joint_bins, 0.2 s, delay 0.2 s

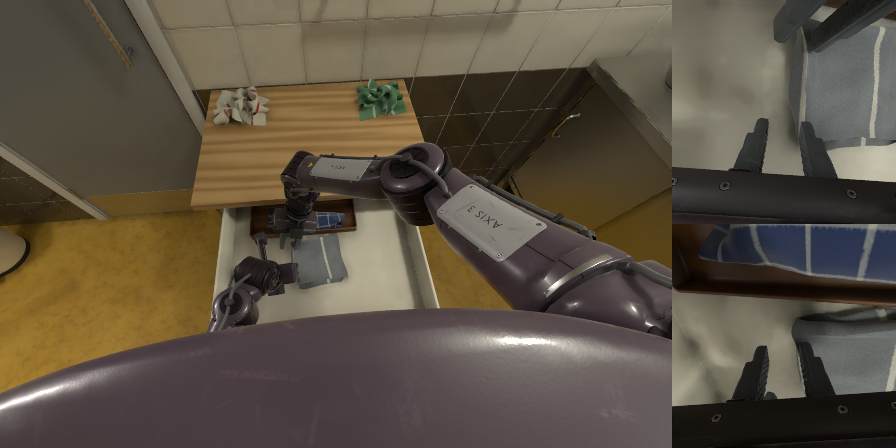R joints 67 -11 -121 36 -49 29 145, 461 93 49, -26 31 -91, 0 -95 -32, 29. L joints -22 8 -18 106 -5 -64 26, 369 104 47, 29 -15 -95, 0 -99 16, 30. Torso joints 769. Base. Camera 119 -6 786, 47 -5 -88, -11 -99 0

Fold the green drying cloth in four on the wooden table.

139 153 139 166 122 108 134 68 128 131 123 139 132 121 129 68 128 128 128 128
